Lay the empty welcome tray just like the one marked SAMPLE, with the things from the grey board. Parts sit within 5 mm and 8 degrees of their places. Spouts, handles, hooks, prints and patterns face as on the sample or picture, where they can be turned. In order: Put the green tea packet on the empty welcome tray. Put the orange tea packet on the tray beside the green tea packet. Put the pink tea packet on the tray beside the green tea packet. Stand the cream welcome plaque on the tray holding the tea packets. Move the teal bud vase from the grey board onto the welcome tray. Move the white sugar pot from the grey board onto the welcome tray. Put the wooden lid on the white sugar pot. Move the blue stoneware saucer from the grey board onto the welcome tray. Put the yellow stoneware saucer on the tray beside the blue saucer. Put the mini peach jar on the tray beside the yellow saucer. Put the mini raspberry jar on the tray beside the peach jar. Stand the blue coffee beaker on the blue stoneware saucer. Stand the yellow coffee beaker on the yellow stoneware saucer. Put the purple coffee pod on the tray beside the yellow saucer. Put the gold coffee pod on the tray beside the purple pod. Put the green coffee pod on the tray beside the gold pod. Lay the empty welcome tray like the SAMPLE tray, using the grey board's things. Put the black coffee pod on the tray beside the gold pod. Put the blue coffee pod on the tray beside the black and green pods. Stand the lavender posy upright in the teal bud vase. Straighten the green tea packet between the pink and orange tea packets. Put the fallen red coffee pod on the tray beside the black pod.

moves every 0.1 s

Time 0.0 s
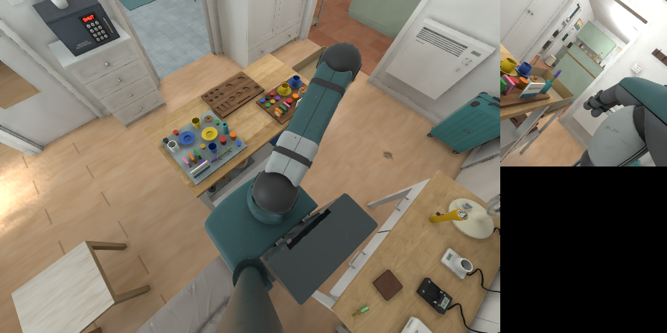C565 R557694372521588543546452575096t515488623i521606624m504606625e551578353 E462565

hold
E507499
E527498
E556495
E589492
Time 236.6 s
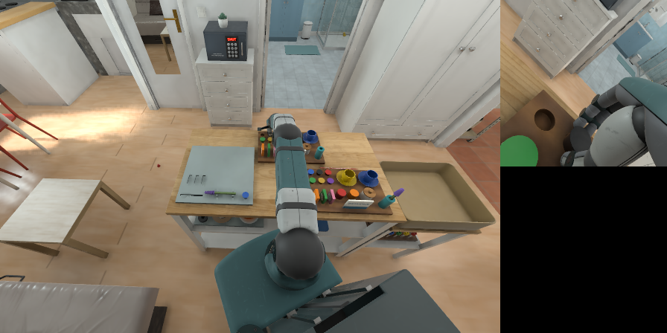C553 R528703470503600507499493600032t514522624i521569626m504570626e527609361 E476553

Rt501496500
R500499500
R500492500
R500483499m500499500
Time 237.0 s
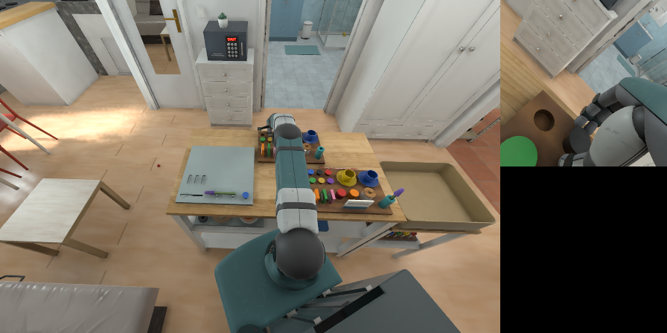C553 R528702469503600506499494600038t515519624i521571626m504572626e527608360 E476553

R499470497t500501500
R497462493t500503500
R491462480500499500500
R485471466500498500500
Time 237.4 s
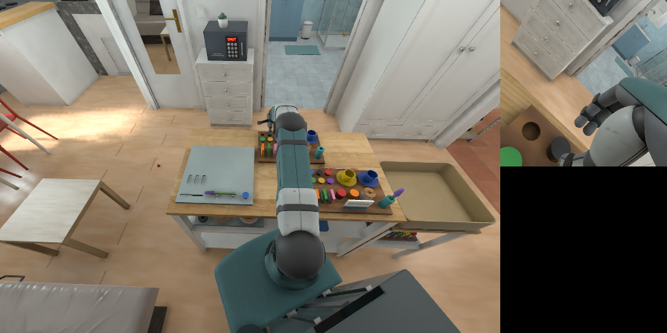C553 R527690467503600507499493600036t515520624i521571626m504571626e526593358 E476553

R481484454499497500500
R479496449499497500500
R478504447499497501500
R477506446499497501500
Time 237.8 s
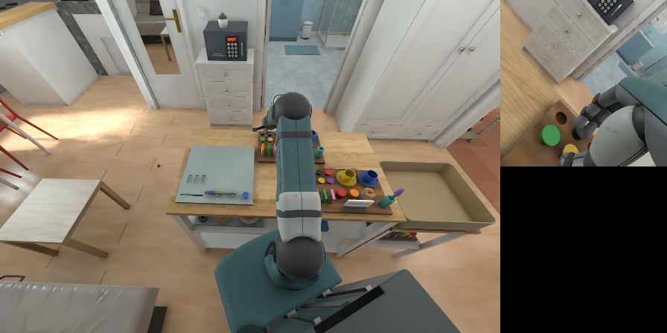C553 R518685446503600507495493600035t515522624i521571626m504571626e523574350 E476553

R477505446498497501500
R477505447498496501500
R477505447498496500500
R477506447499495500500
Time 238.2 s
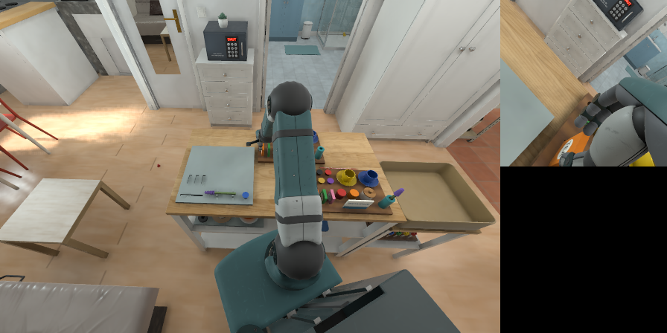C553 R509687424501600506490494599035t515522624i521571626m504571626e519564343 E476553

R476505447499495501500
R476505447499495501500
R477505447499494501500
R477505447498494500500
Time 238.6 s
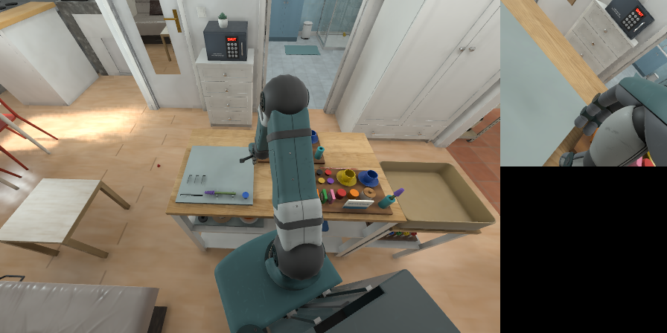C553 R500689403500600506483494598035t515522624i521571626m504571626e514557337 E476553

R476505447498493500500
R476505447499493501500
R477505449499492501500
R479504453499492500500
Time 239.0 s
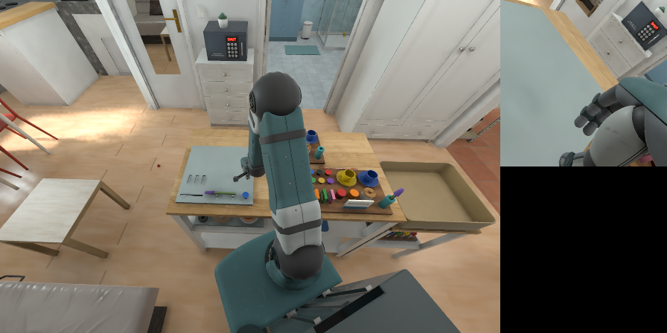C553 R491691381499600505473495596035t515522624i521571626m504571626e509554332 E476553

R483503464499494500500
R488503475499496501500
R493502488
R497501495499499500500
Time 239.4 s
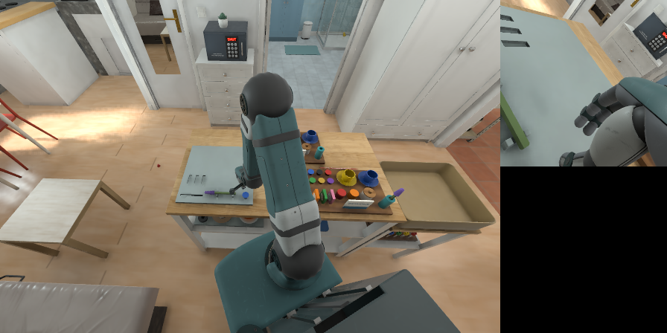C553 R486692370499600504467496594035t515522624i521571626m504571626e505553331 E476553

hold
hold
B499500500
B491500500
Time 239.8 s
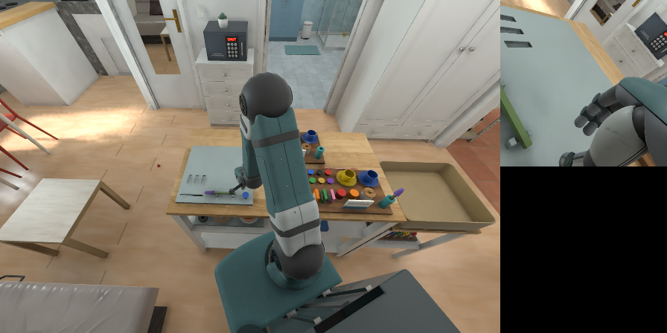C553 R486692370499600503466496594035t515522624i521571626m504571626e504553330 E476553

B477500500
B467500500
B467500500
B480500500
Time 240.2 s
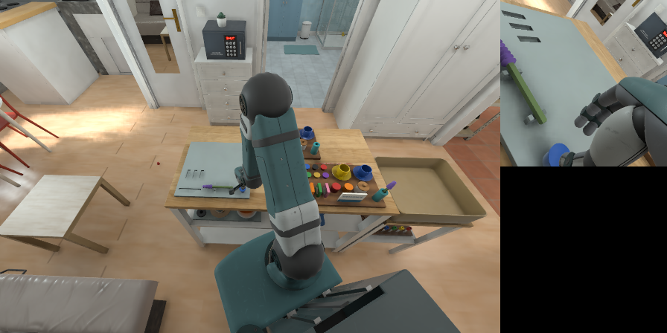C552 R486692371499600504466496594035t515522624i521571626m504571626e504553331 E476553

hold
hold
hold
hold
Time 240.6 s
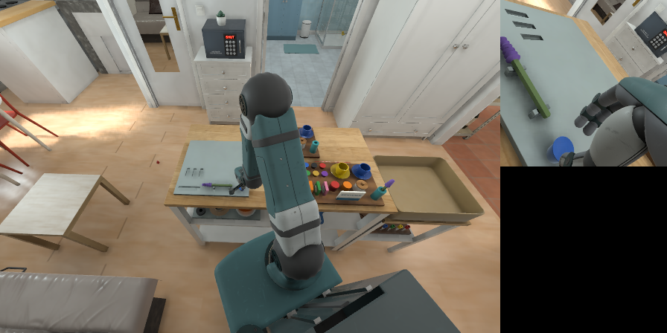C553 R486692370499600503466496594035t515522624i521571626m504571626e505553330 E476553

hold
hold
hold
hold
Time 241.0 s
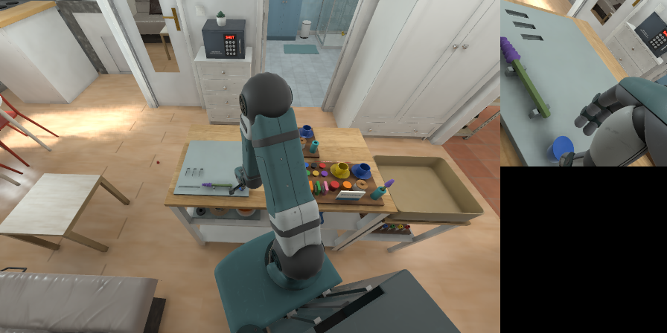C553 R486692370499600503466496594035t515522624i521571626m504571626e504553330 E476553

R500505500
R500511501
R501516501
R501518501
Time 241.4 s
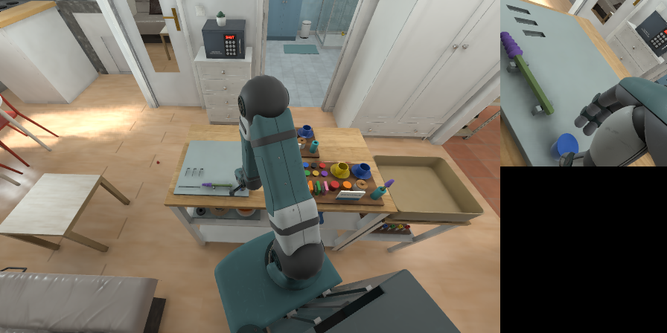C553 R486696370499600503466496594035t515522624i521571626m504571626e503556333 E476553

R501517500
R500514500
R500508500
hold
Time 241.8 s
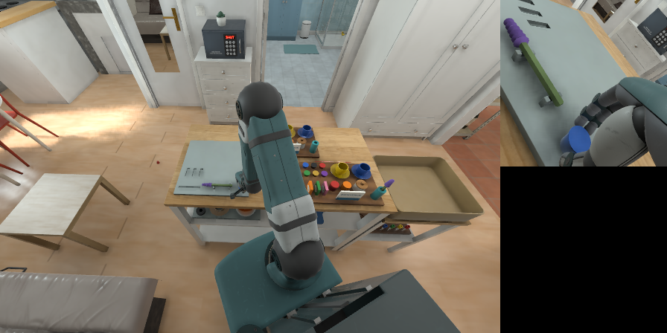C553 R486701370499600503466496594035t515522624i521571626m504571626e502562338 E476553

hold
Rt500505500i500494500m500494500
hold
Rt500505500i500494500m500494500
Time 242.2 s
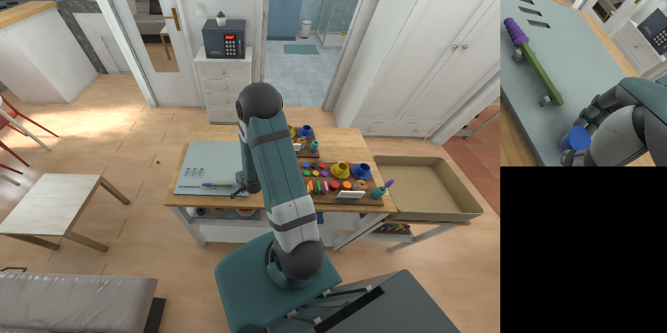C553 R486701370499600503466496594026t515526624i521567626m504566626e502562338 E476553

Rt500504500i500494500m500494500
Rt500499500i500499500m500494500
Rt500501499i500498499m500499499
Rt500506499i500497499m500499499
